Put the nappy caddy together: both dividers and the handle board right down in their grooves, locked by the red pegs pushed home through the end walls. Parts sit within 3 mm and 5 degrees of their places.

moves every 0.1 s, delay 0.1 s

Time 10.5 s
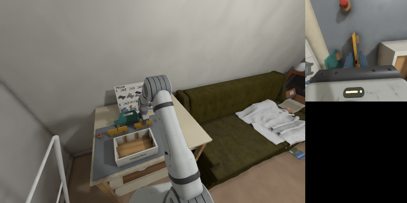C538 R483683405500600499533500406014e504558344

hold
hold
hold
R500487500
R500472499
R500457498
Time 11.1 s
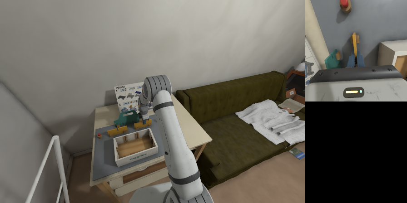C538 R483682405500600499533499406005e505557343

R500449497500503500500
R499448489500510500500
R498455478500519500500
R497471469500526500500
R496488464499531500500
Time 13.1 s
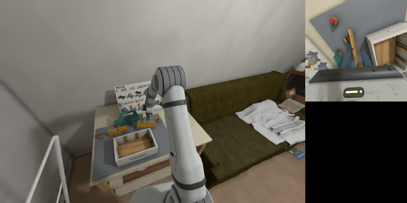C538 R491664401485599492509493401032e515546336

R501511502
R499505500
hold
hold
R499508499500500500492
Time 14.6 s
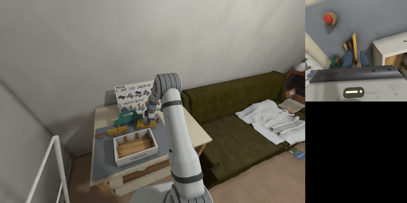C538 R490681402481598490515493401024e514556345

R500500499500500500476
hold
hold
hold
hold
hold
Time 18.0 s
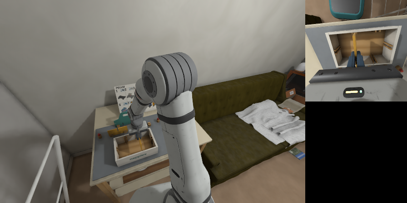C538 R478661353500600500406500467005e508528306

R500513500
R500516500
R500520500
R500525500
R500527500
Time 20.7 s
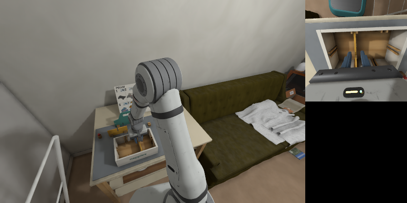C538 R476668355500600500409500460032e504532311

R471497522500470499500
R471500522500469500500
R472500521500469500500
R472500522500470500500
R471500522500470500500
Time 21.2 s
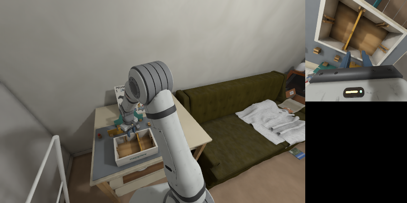C538 R462664365500600500442500419034e497536315

R471500522500470500500
R472500522500469500500
R472500521500469501500
R471500521500469501500
R472500521501471500500
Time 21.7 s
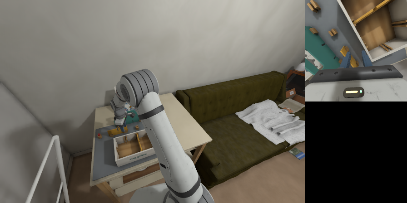C538 R447664377500600499495499400034e489545322

R475505520501476500500
R478509517500482500500
R485509511500490500500
R492507506
R498503502501499501500
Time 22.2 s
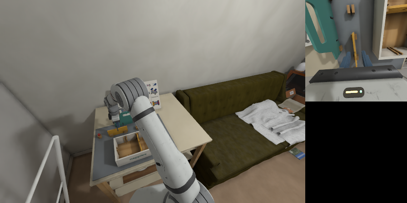C538 R434668386501600499534499406034e482555328

hold
R500500500
hold
R500501500500501500490
R501509500
R501518500499501500500
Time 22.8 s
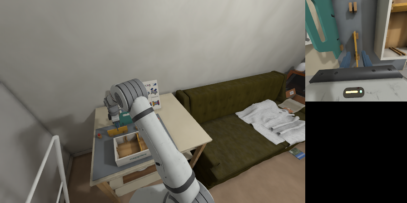C538 R433669387500600500534500406034e481556329

R501526501
R500529501
R500525500
R500518500
R500509500
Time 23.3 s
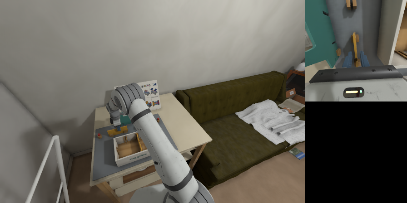C538 R434681387500600499533499406024e478562333

hold
hold
R500500499500500500476
hold
hold
hold
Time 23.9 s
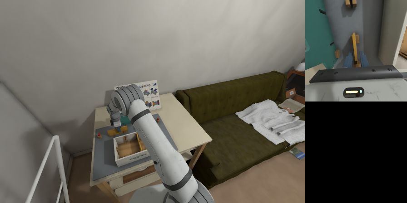C538 R434684387500600499533499406017e478563334

hold
hold
hold
hold
R500486500
R501472500
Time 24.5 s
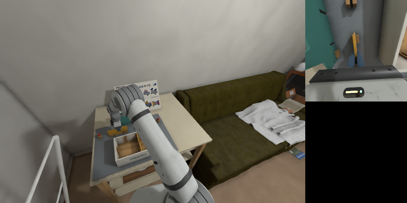C538 R434683387500600499533499406005e478563333

R501457499
R502449497500503500500
R505448490500511500500
R510455482500519500500
R514472475500526500500
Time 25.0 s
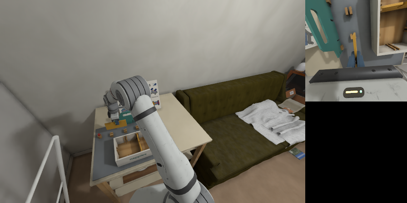C538 R435660385500600500523500403005e484551326

R516487471499531500500
R517496470499533500500
R517499469499533499500
R517500469500533499500
R517499469500533500500
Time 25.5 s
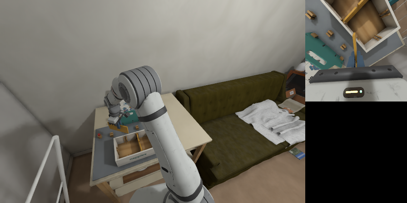C538 R444654369500600499466499406005e491539315

R517499469499533500500
R517499469499534500500
R517500469500534500500
R517500470500532500500
R514503474499527500500
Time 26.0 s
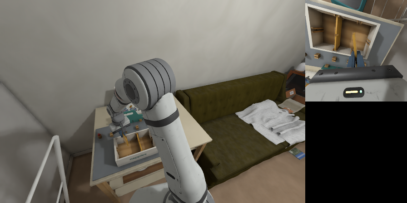C538 R453654352500600500417500444005e498531305

R511508480499521500500
R506512489500512500500
R502511496
R500507500500501499500
hold
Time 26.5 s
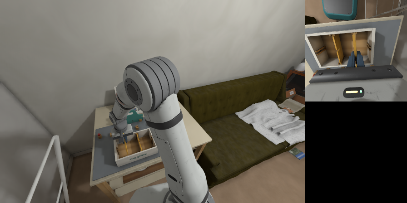C538 R457659345500600499406500467005e499529302

R500500500500500500500
hold
hold
R501505501
R502510501
R501512501
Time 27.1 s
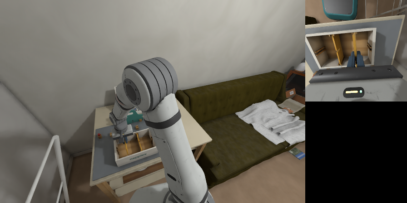C538 R457660346500600499406500467005e498530303

R500512501
R500516500
R500521500
R500525500
R500527499
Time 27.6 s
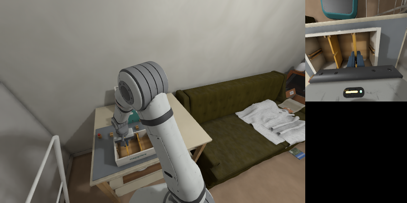C538 R458670346500600499406500467005e494533307

R500526500
R500524500
R500517500
R499511500
hold
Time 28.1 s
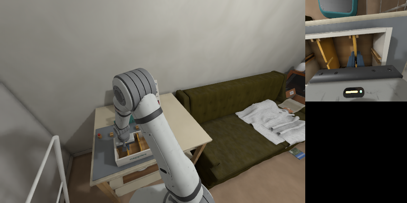C538 R458681346500600499406500467005e488540314

R500501500
hold
hold
R500500500500500500511
hold
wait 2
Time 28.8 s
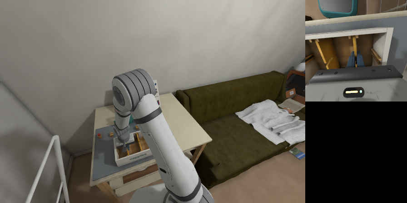C538 R457682346500600499406500467006e487541315

hold
hold
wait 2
R500487500
R500473500
R500458502500502500500
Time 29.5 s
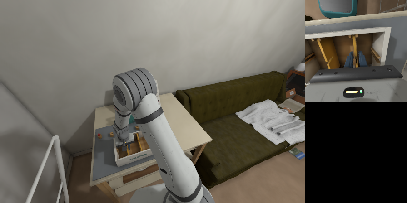C538 R458678346500600499406500467016e488540314

R499450506500505500518
R497448517500512500500
R495454527500519500500
R492468538500526500500
R490482544500531500500
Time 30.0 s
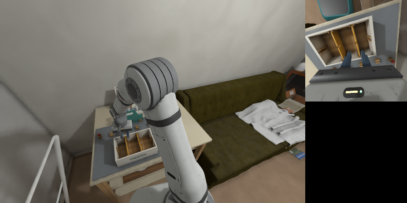C538 R455654355499600500401499488033e499530305

R489491546500533500500
R489495545500533500500
R490496545500533500500
R490496545500532500500
R490495546500532500500
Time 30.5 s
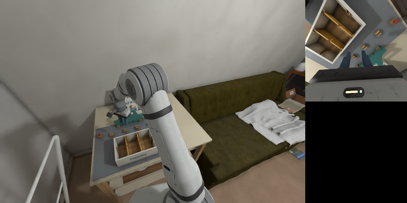C538 R450649379500600499412500547034e496537316

R489495546501533500500
R489496545501533500500
R490497544501531500500
R491501540500526500500
R492506534500520500500
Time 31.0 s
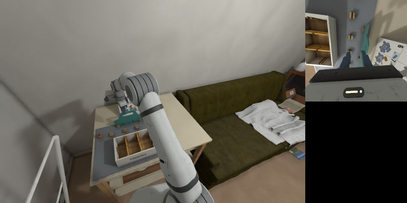C538 R444647403500600499452500588034e491550330

R495508522501512500500
R497507511
R499503503
hold
hold
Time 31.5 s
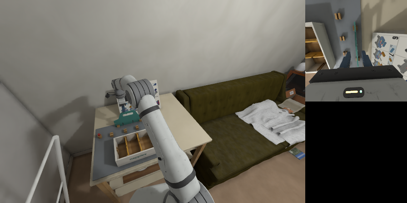C538 R442651412500600500466500594034e488560338

hold
hold
R501512501500500500490
R501525502
R501536502499501500500
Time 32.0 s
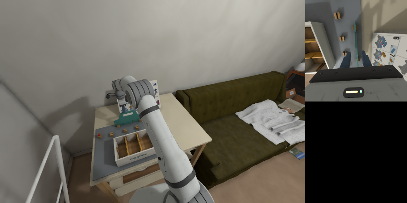C538 R442654412500600500466500594028e488560338

R500539500
R500534499
R500524500
R500513500
hold
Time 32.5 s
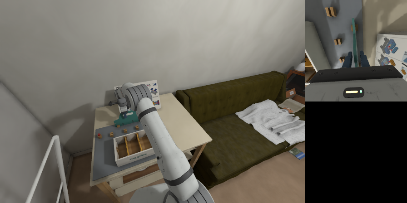C538 R442670412500600499467501594024e485568342

hold
R500499499500500500476
hold
R500500500
hold
hold
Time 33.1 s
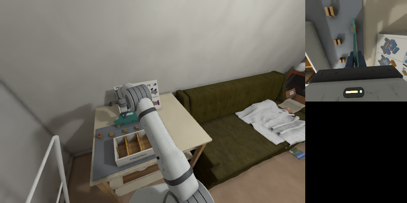C538 R442671412500600499467501594007e485568343

hold
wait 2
R500487500
R501473500
R501457499
R502449496
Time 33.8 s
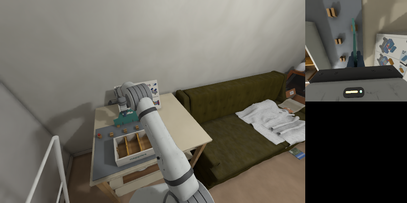C538 R442666412500600499467501594006e486566341

R505448485
R510455472
R515471458
R518486448
R520495442
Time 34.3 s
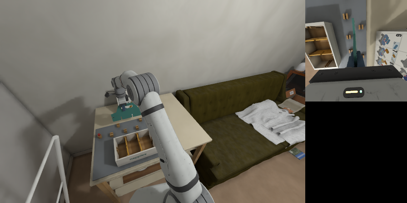C538 R446643401500600499467500594006e492548329

R521497441
R521499441
R520499442
R520499443
R519500446
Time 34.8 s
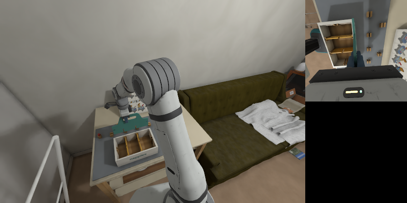C538 R457642370500600499467500594006e502531308

R514506461
R508511477
R503512491
R501509497
hold
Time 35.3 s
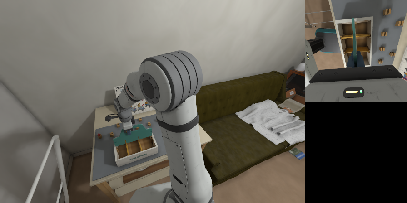C538 R464645352500600499467501594006e508525298

hold
hold
hold
R500505500501500501500
R501510500
R501511499
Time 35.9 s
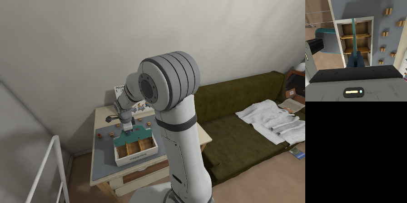C538 R464647352499600500467500594006e507526298

R500511500
R500513500
R500516500
R500519500
R500521500
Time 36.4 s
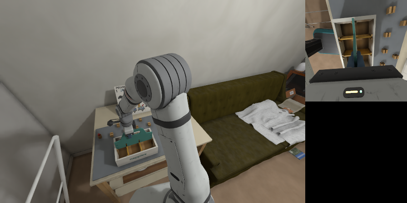C538 R464655352499600500467500594006e503529303

R500521500
R500518500
R500518499
R500518500
R499515500
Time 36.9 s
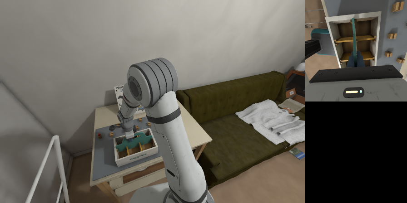C538 R464665352499600500467500594006e499532308

R499510500
hold
hold
hold
R500502500500500500510
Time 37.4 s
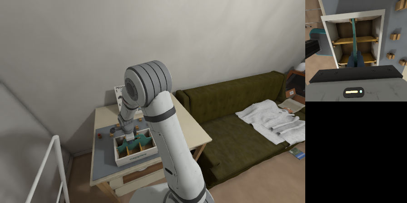C538 R464669352499600500467500594006e497534311

R500501500
hold
hold
hold
hold
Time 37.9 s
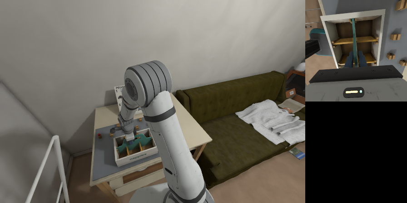C538 R464670352499600500467500594016e497534311

hold
hold
hold
R500487500
R501473500
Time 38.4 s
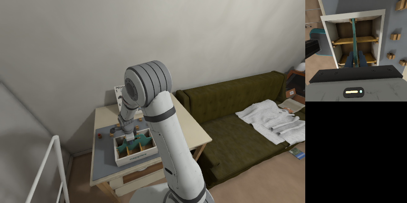C538 R464669352500600500467500594016e497534311

R502459501
R504454506500500499524
R514469522502500495500
R526491540503500490500
R532509550504500488500
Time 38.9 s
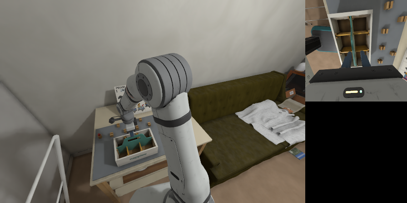C538 R468651358504600502467499594032e505528303

R533515552504500487500
R533517552505500487500
R533517552505500488500
R533517552505500488500
R534517552505500487500
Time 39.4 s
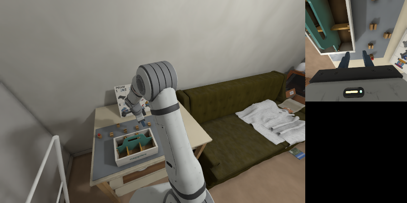C538 R487660388528596510467500594040e502539323

R533517552505500487500
R532517551505500488500
R531518547505500489500
R528520542504500490500
R522524529503499493500
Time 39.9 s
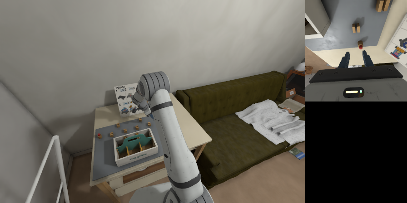C538 R502668412545588516467500594040e501552338

R515526516502499496500
R509520506
R504513502
R502507500
hold
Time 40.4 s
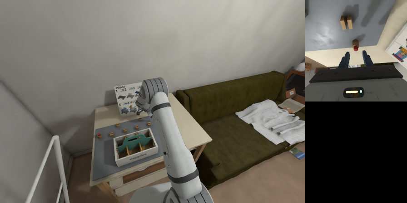C538 R508678418550585518466500594040e502562346

hold
hold
R504506502500500500488
R509512503
R509513503
R507511502
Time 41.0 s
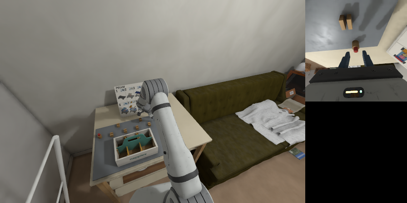C538 R510680419550585518466500594034e502564348

R505509502
R505509502500500501500
hold
hold
R500500499
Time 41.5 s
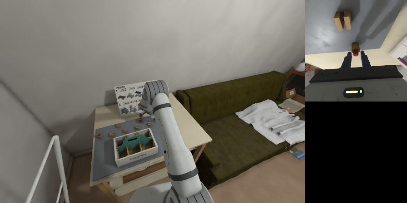C538 R513685420549585518466500594028e504566350

R500500499500500500472
hold
hold
hold
hold
hold
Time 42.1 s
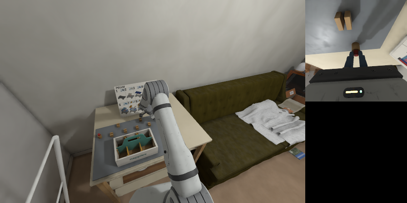C538 R513685420549585518466500594015e504566350

hold
hold
R500488500
R501476500
R501469496498500503500
R501471491497500507500
